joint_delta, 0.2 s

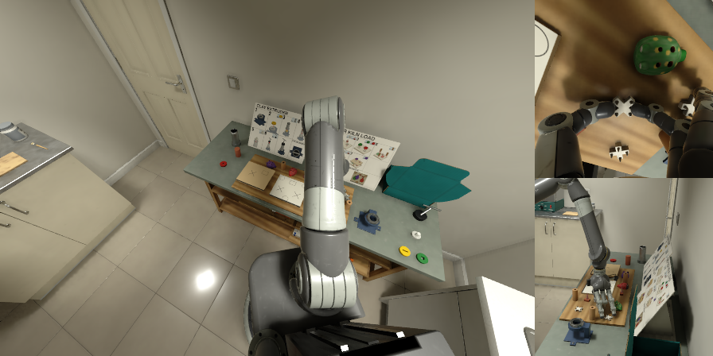R joints 9 54 -27 109 38 28 21, 483 -280 18, -1 -9 -100, -8 -99 9, 23, tips 0 -26 158, 30 115 165, 0 21 160, -30 114 165. Torso joints 845. Base. Camera 13 144 907, 60 -10 -80, -17 -99 0

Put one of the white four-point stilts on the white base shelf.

R498498498502499501501485t500502500i500498501m500497499r500500500 B500500500
